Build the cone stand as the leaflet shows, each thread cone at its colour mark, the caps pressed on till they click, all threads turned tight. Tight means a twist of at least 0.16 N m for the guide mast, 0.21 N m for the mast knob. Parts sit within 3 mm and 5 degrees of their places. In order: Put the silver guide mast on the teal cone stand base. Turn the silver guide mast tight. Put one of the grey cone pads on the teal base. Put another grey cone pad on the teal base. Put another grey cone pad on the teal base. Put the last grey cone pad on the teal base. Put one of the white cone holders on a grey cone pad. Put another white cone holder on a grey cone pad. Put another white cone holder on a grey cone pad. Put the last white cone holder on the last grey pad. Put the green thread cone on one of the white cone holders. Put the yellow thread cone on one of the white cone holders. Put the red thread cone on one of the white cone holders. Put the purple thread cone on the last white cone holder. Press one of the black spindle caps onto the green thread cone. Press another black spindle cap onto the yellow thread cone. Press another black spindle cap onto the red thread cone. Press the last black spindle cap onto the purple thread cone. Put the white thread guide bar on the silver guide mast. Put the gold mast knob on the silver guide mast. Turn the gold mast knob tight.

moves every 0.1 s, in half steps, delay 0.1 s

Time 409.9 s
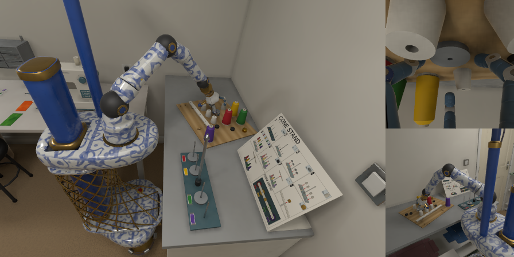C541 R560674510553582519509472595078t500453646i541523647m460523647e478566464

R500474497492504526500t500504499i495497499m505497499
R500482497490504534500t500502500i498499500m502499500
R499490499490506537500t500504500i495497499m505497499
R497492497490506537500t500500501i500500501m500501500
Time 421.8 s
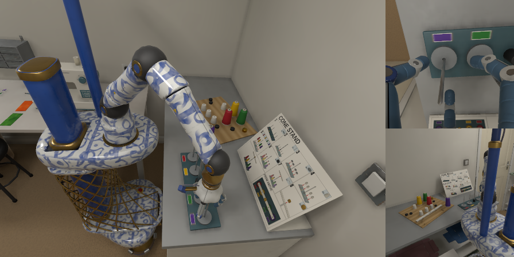C541 R524655335500600501542499591068t500458646i537521646m464521646e473547378

R477400544504502501500
R480404553504502501500
R482408560506504503500
R485416571
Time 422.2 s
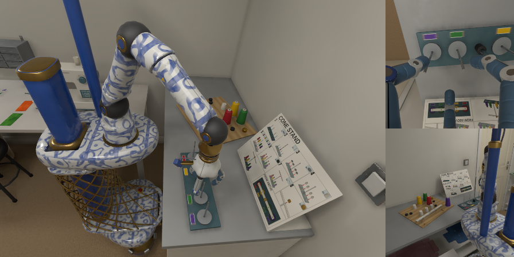C541 R520635346500600504544497590068t500458646i537521646m464521646e462537389

R489426578503504503500
R494438585503504503500
R498448592
R503462599503502503500
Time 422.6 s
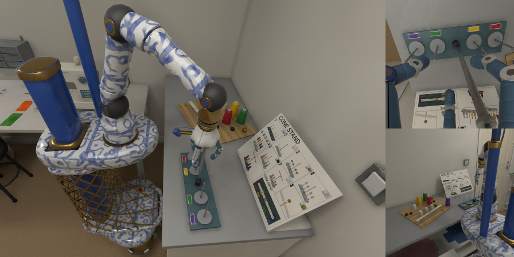C541 R518621364499600504546496589068t500458646i537521646m464521646e452531399

R507474606503502503500
R510488609502502504500
R511500610
R514510610
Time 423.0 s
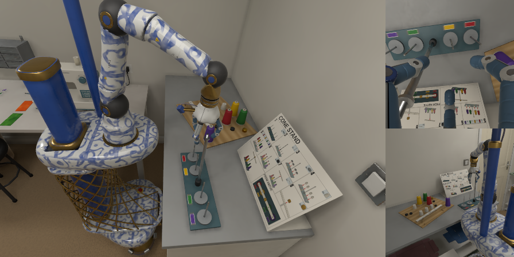C541 R521618387498600504548497588068t500458646i537521646m464521646e448530406

R516516609501498501500
R518524606500496500500
R520528607500496500500
R518532606500494500500
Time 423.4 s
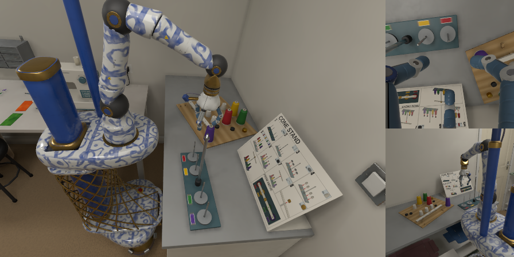C541 R525622410497600504546498589068t500458646i537521646m464521646e451530409

R518536603500494500500
R520538601501494499500
R520540601500494497500
R520542601500492497500
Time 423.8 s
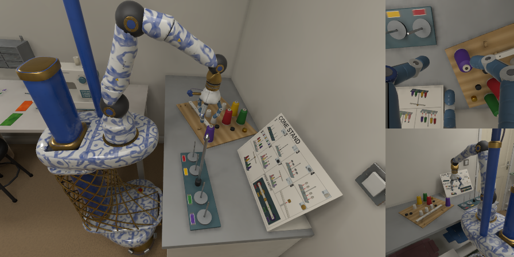C541 R529631432497600502542499591068t500458646i537521646m464521646e460533413

R521544600500492497500
R521544597501492499500
R521546597501492499500
R520548599500492497500
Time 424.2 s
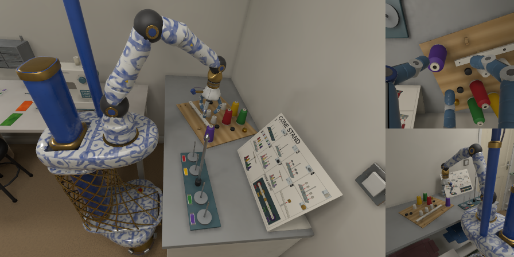C541 R534640453497600502536499593068t500458646i537521646m464521646e472539420

R521548597500490497500
R521548597500490497500
R521548597500492497500
R521550597500492497500
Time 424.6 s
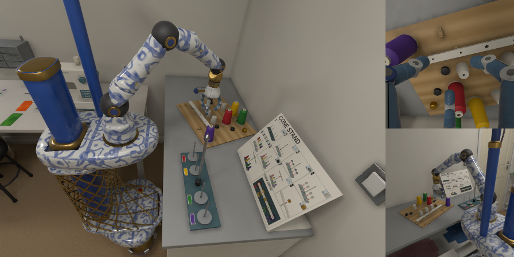C541 R538651474498600500530500595068t500458646i537521646m464521646e483549431

R521552594500490497500
R521552589500490497500
R519550582501492496500
R514546558503494497500
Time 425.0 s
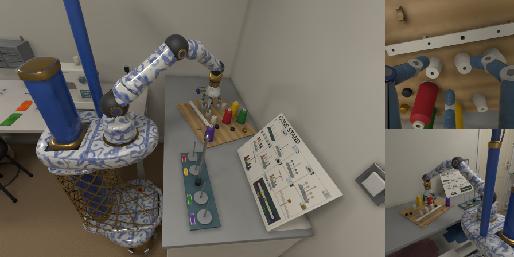C541 R542662494499600499524501597068t500458646i537521646m464521646e490562444

R509538531501496499500
R506522511
hold
hold
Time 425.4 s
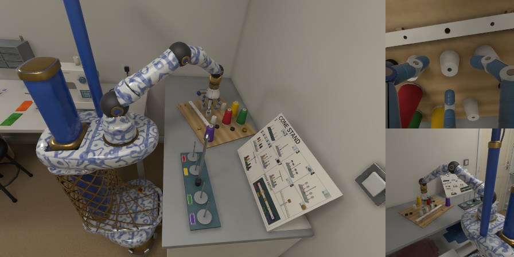C541 R544667498500600500522501598068t500458646i537521646m464521646e492568447

hold
hold
R500512500t500502500i498499500m502499500
R501524499t500508500i493496500m507496500
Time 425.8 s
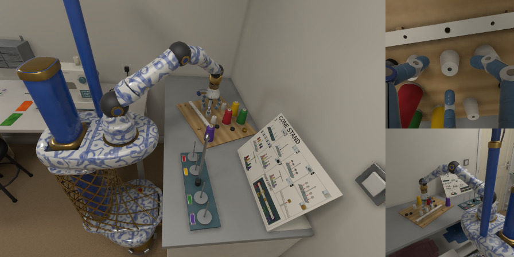C541 R544668498500600500522500598067t500459646i536521646m464521646e493568447

R503528500t500501500i498499500m502499500
R500522500t500505499i493496498m507496498
R500512500t500503500i497499500m503498500
Ri497498501m503498501
